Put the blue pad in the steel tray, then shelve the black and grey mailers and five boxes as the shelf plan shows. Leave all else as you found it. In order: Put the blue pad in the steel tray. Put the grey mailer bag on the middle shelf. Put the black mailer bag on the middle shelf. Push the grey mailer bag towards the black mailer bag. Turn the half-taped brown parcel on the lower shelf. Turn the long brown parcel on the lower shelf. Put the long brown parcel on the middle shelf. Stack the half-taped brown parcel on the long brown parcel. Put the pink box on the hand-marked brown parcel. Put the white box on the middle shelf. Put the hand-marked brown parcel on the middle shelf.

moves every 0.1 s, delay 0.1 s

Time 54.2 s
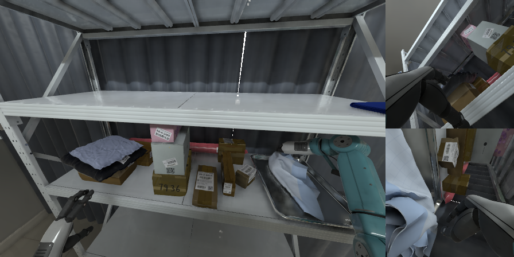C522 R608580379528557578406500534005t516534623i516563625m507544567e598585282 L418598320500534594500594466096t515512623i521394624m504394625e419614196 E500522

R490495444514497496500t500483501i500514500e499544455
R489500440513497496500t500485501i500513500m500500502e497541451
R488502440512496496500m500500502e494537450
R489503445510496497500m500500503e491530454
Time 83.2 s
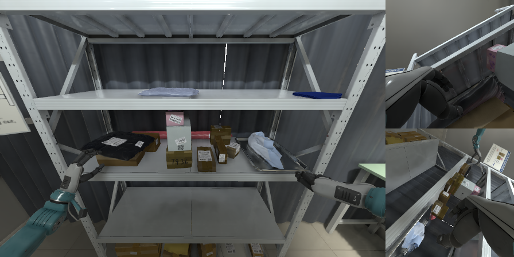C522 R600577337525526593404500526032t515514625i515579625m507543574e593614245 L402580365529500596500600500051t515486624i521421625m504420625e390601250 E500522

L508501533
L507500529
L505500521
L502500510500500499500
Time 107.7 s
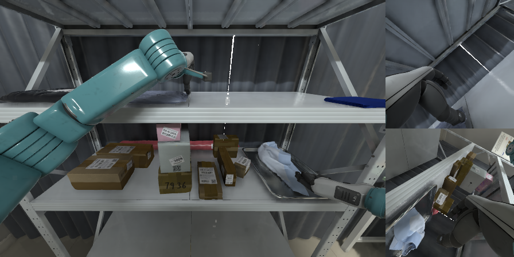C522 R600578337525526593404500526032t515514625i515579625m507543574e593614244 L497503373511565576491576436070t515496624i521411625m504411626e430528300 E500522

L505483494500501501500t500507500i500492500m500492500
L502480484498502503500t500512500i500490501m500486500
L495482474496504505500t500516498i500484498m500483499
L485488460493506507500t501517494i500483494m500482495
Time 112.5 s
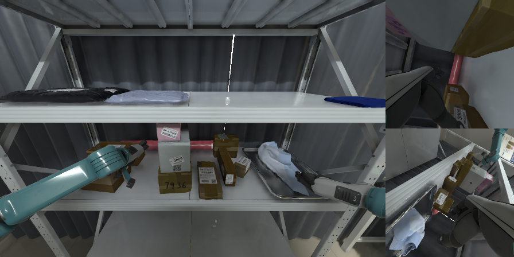C522 R600577337525526593404500526032t515514625i515579625m507543574e593614245 L435585368459578548460531414096t514536607i521371608m504370609e389570280 E500522

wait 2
L497498496499495500500
L493496491499489500500
L490493486498482500500
L486493483497477501500
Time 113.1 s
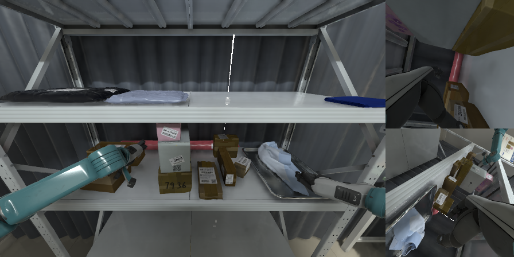C522 R600577337525526593404500526032t515514625i515579625m507543574e593614245 L434584366455578544466530411096t515536607i521371608m504370609e390570281 E500522

L483497487492481502500e509492510
L481503493487487502500
L480509499483494502500
L481512502482498502500
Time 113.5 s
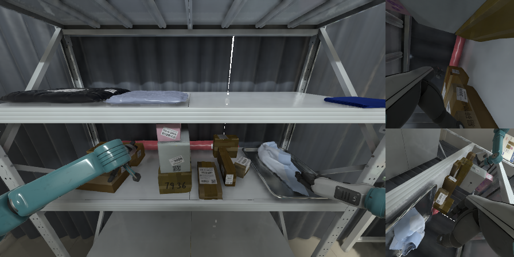C522 R600578337525526593404500526032t515514625i515579625m507543574e593614244 L426583361445581522490520403096t515536607i521371608m504370609e393568285 E500522

L483509503486500502500
L486505502493500501500
L492502501497500500500
hold
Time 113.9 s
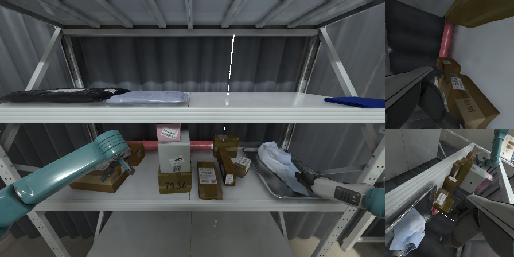C522 R600578337525526593404500526032t515514625i515579625m507543574e593614244 L419587361443582505491500400096t515536607i521371608m504370609e394566286 E500522

hold
L500500500
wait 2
Lt500497503i500504504m500503503
Lt500491507i500510508m500508507
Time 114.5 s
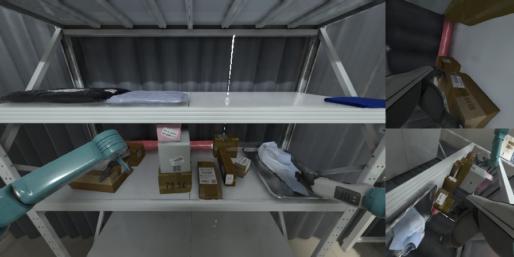C522 R600578337525526593404500526032t515514625i515579625m507543574e593614244 L418587361443582505491499400096t515536607i521371608m504370609e394566286 E500522

Lt501488510i500514511m500512510
Lt501489508i500515510m500512509
Lt501499502i500502500m500513508
Lt501500499i500509504m500501500
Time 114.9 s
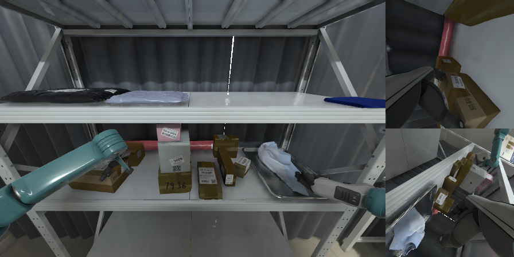C522 R600578337525526593404500526032t515514625i515579625m507543574e593614245 L419587361443582505491500400096t514528614i521379616m504381618e394566286 E500522

Lt502499499i500508503m500499498
Lt502495502i500509505m500500499
Li500507504m500502501
Lt500500501i501508504
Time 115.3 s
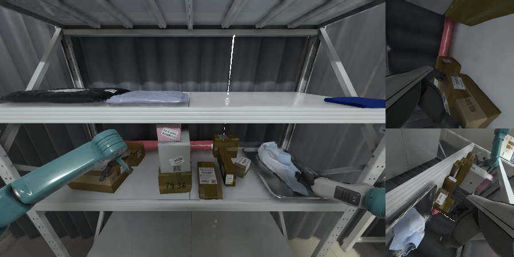C522 R600578337525526593404500526032t515514625i515579625m507543574e593614245 L418587361443582505491500400096t515526615i521382617m504382618e393566286 E500522

Li501509504
hold
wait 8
Li502506503
hold
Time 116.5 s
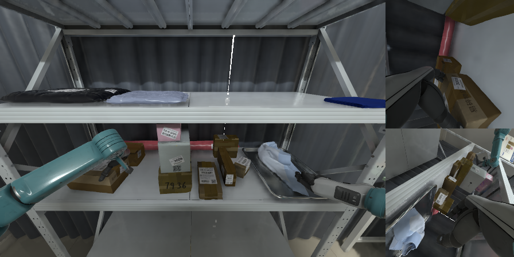C522 R600578337525526593404500526032t515514625i515579625m507543574e593614245 L418587361443582505492500400096t514526615i520383618m504384619e394566286 E500522

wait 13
L500500501500500500500
hold
hold
L501501500
L500500500500500500500
hold
hold
hold
hold
Li500503501
Lt499500500i499500500m500501500
Lt500501499i500499499m500499499
Lt499502498i500499499m500498498
Lt500503498i501498499m500497498
Lt500504498i500497498m500497498
Lt501508492i500490491m500491493
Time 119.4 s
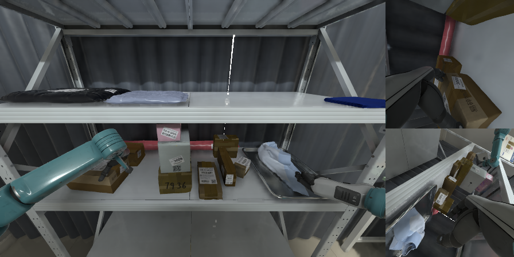C522 R600578337525526593404500526032t515514625i515579625m507543574e593614244 L418587361443582505492500400096t514529614i521381616m504382618e393565285 E500522

Lt501507493m500490492
Lt501503495
hold
hold
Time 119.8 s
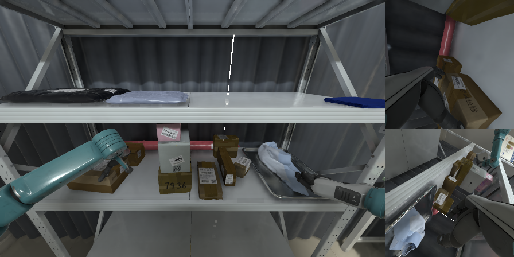C522 R600578337525526593404500526032t515514625i515579625m507543574e593614244 L418587361443582505492500400096t515536606i521371608m504372610e393565285 E500522

hold
L499504500500502501500t500500501
L499507500499504501500
L499506500499503501500i500501501
hold
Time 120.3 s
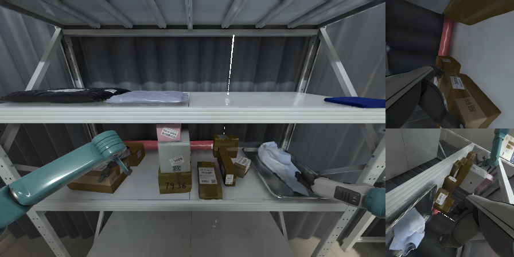C522 R600578337525526593404500526032t515514625i515579625m507543574e593614244 L418588361443582506489500401096t515536607i521371607m504371609e393566285 E500522

hold
hold
Lt500499500i500505505m500506505
Li500511509m500512509
Li500513510m500513510
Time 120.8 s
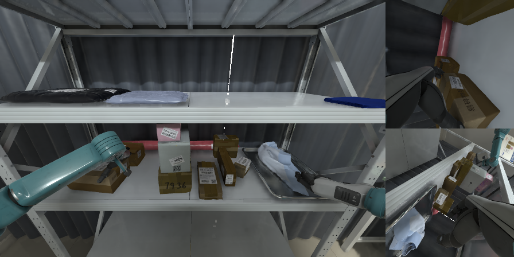C522 R600578337525526593404500526032t515514625i515579625m507543574e593614244 L418588361442582506488499401096t515536607i521372609m504371610e393566285 E500522

Lt501500500i500514509m500512508
Li500503501m500509506
Lt501491506i500509503m500501499
Lt501481512i500516505m500504498
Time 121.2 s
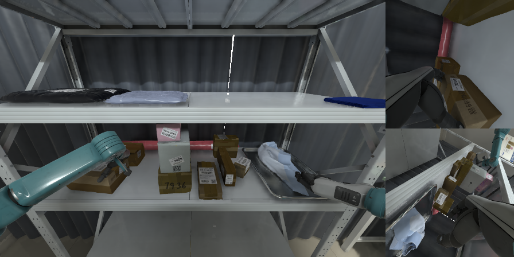C522 R600578337525526593404500526032t515514625i515579625m507543574e593614244 L418588361443582506488500401096t514536606i521382617m504387621e393566285 E500522

Lt502472515i500523507m500508499
Lt501477512i500519506m500507501
Lt501478509i500523507m500511503
Lt501479509i499524507m500512503
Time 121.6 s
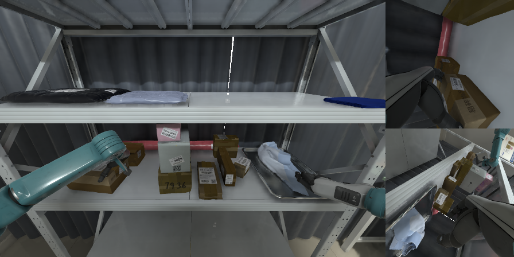C522 R600578337525526593404500526032t515514625i515579625m507543574e593614245 L418588361443582505489499401096t515527614i521385617m504387619e393566285 E500522

hold
L499503501501501500500t501479508i499525508m500513503
hold
Li500526507m500513502
L498503500501501500500t500481507i500524507
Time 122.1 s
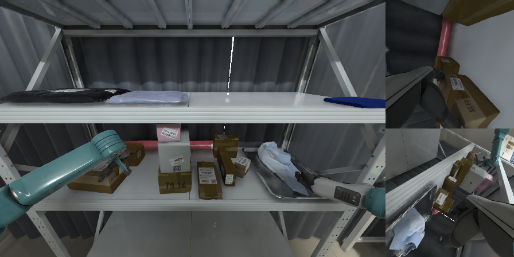C522 R600578337525526593404500526032t515514625i515579625m507543574e593614245 L418588361443582505488498401096t514526616i521386618m504388621e393566285 E500522

L497503496501504500500t500483506
L495502489501509500500t499485505i499522506m500511502
L491502480502515500500t499486504i499523506
L487501473502520500500t498488504
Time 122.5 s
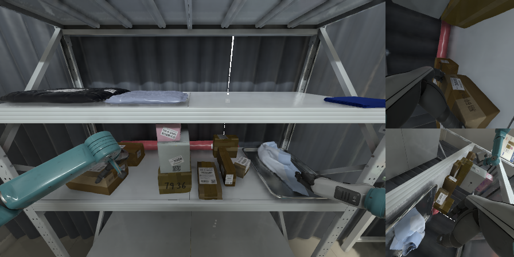C522 R600578337525526593403500526032t515514625i515579625m507543574e593614244 L417587358443582510481498402096t515525617i521387619m504389621e390566282 E500522

L484501468501524500500i499521506
L481502466501527500500t498490503i499523506m500512502
L479502467501529500500t497491503
L478502470500528500500t497492502i500521506
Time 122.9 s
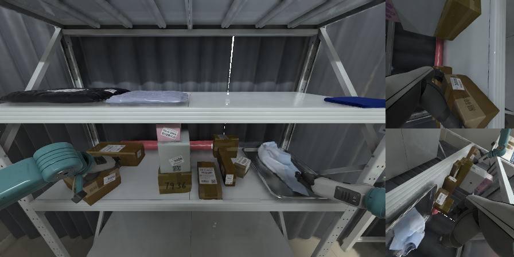C522 R600578337525526593403500526032t515514625i515579625m507543574e593614244 L411587346450581529448499414096t515524617i521387619m504388621e375563265 E500522

L478502475500526500500i500523507
L479502480500524499500
L480502483500521499500
L479502486500519500500
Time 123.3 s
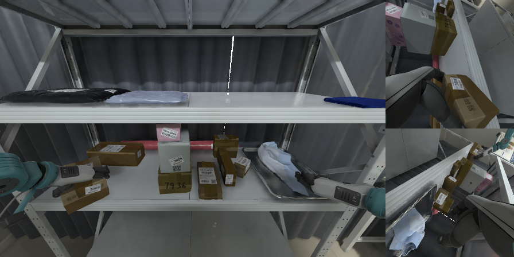C522 R600578337525526593403500526032t515514625i515579625m507543574e593614244 L404587337464582545421499438096t515523617i521386619m504388621e365553243 E500522

L479502488500519500500i499523507m500513503
L479502489500518500500i499525507m500514503
L480502489501518500500
L480502490501517500500
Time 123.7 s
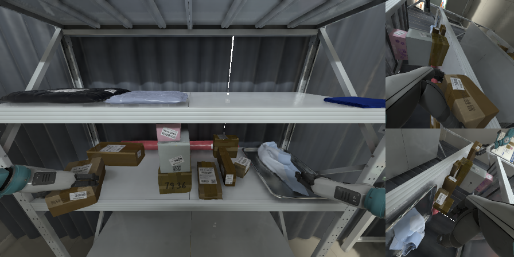C522 R600578337525526593403500526032t515514625i515579625m507543574e593614244 L397587332477582553408499461096t515523617i521386619m504388621e364546233 E500522

L480502491500517500500
L481502492500516500500t499493502i500526506
L481502492500516500500
L482502493500515500500i500523506
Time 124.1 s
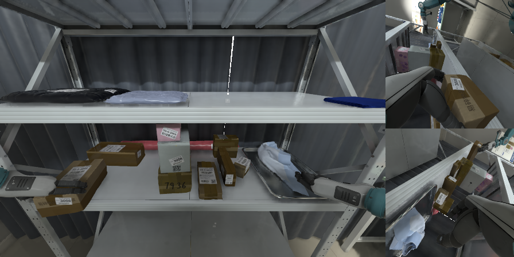C522 R600578337525526593403500526032t515514625i515579625m507543574e593614244 L391587329490581557401499484096t514523617i521387619m504389621e364544230 E500522

L485502494500512500500
L489503496500508500500i499523506
L493503498500505500500
hold
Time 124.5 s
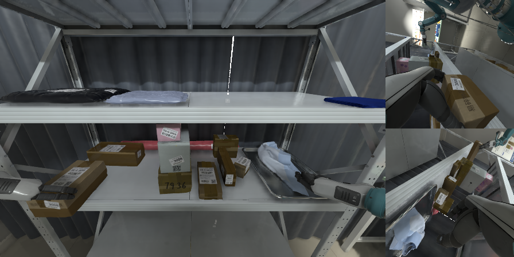C522 R600578337525526593404500526032t515514625i515579625m507543574e593614244 L387587327499581558400499500096t514523617i521388619m504389622e364545231 E500522

Lt500492503i499524506
hold
L499502499
L500500500500500500500
hold
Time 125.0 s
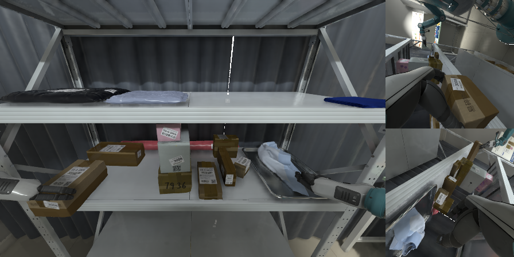C522 R600578337525526593404500526032t515514625i515579625m507543574e593614244 L386588327500581558400499501096t513524617i521389619m504390622e364546232 E500522

hold
hold
L500500500500500500500
hold
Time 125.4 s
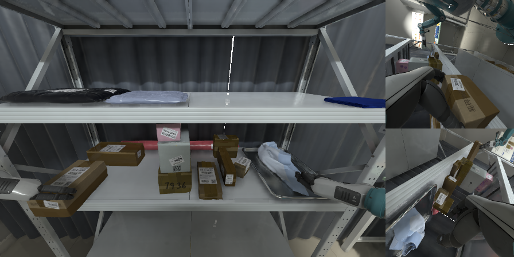C522 R600578337525526593404500526032t515514625i515579625m507543574e593614244 L387587327500581558400499501096t514524617i521389619m504390622e364546232 E500522

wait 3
L500500500500500500500
hold
Lt500491503i499524506m500511502
hold
Lt499491504i500514504m500507501
Lt500499501i500502501m500501500
Lt499501500i500499500m500499500
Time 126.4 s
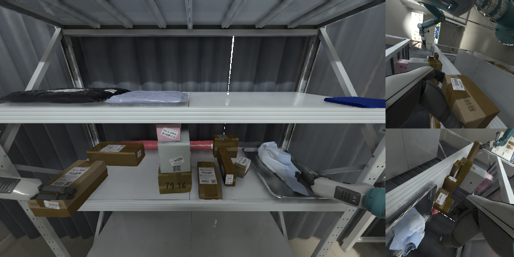C522 R600578337525526593404500526032t515514625i515579625m507543574e593614244 L387587327500581558400499502096t515524617i521389620m504390622e364546232 E500522

Lt501501499i500499499m500499499
Li500500499m500499498
Lt506502498i500500499m500498498
Lt500506495i500493494m500491493
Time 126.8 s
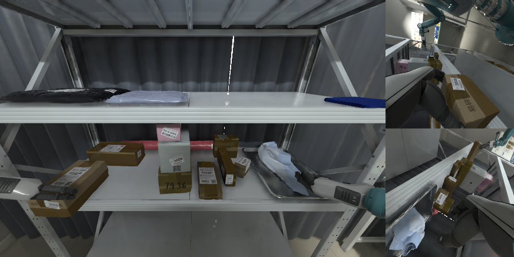C522 R600578337525526593404500526032t515514625i515579625m507543574e593614244 L387587327500581558400499502096t514527616i521385617m504387620e364546232 E500522

Lt499506494i500490493m500488492
Lt497504495i500489493
Lt499500499i500496498m500496498
L499500497t501498501i500501501
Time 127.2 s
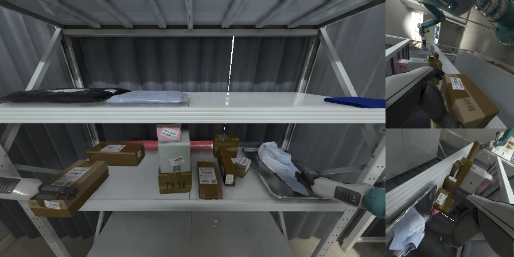C522 R600578337525526593404500526032t515514625i515579625m507543574e593614244 L387587327500581558400499502096t514533610i521375611m504375613e364546232 E500522

L498500488500499499500t501498502
L499498480
L502495477500499500500
L508490484500497501500
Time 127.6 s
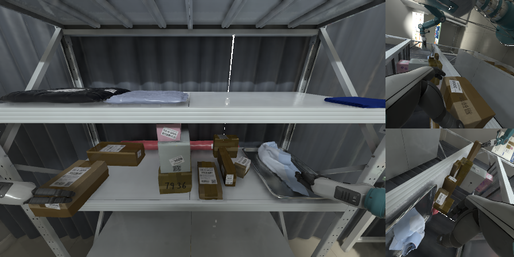C522 R600578337525526593404500526032t515514625i515579625m507543574e593614244 L386587323500581558400500501096t515531611i521376611m504375613e364543228 E500522

L515483499500493501500
L521479513499490501500
L525480522499487501500
L527483526500486501500
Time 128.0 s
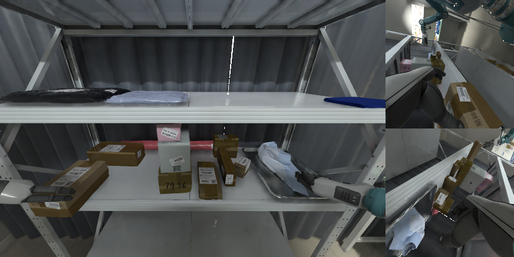C522 R600578337525526593404500526032t515514625i515579625m507543574e593614245 L391581321493582558400498492096t515531611i521376611m504375613e365540224 E500522

L528486527502484500500
L528490528503483498500
L527493530503482497500
L526497532504481497500
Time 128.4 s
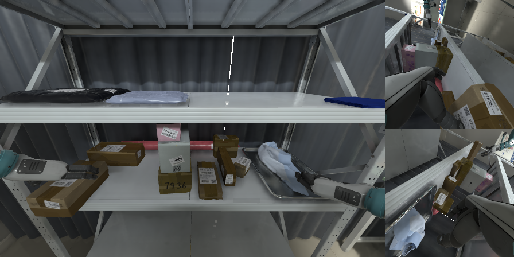C522 R600578337525526593404500526032t515514625i515579625m507543574e593614244 L402575332481581556405498470096t515531611i521376611m504375613e364547235 E500522

L525500535505479496500
L525503537506478496500
L522506540508476495500
L518510544509473494500
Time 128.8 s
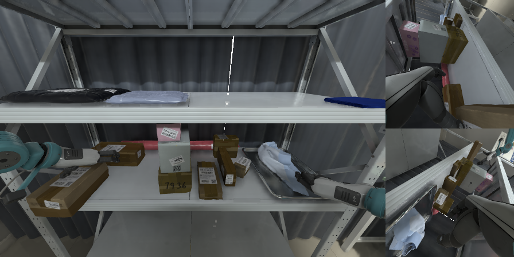C522 R600578337525526593404500526032t515514625i515579625m507543574e593614244 L413574346469579553417505444096t515531611i521376611m504375613e369558252 E500522

L512512549509471493500
L505514553509469493500
L494514557508467493500
L486512558507468494500
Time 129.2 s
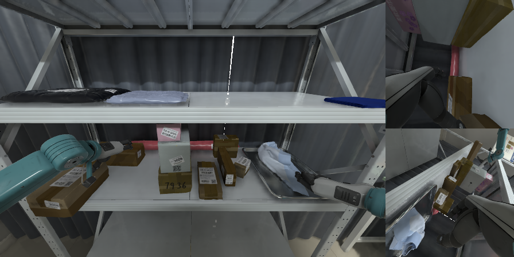C522 R600578337525526593404500526032t515514625i515579625m507543574e593614244 L418579366456576547447521418096t515531611i521376611m504375613e382570272 E500522

L480507552505471495500e542501538
L480504542503477496500
L483501528502484498500
L488502516501490499500
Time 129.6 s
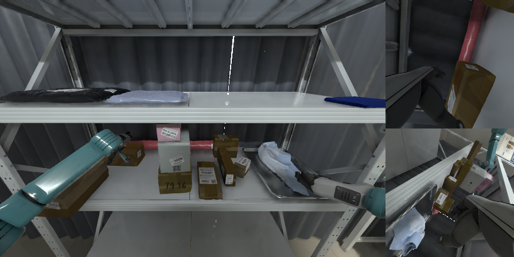C522 R600578337525526593404500526032t515514625i515579625m507543574e593614244 L411581386446578533486530406096t515531611i521376611m504375613e399572287 E500522

L493502507
hold
L499501500
hold
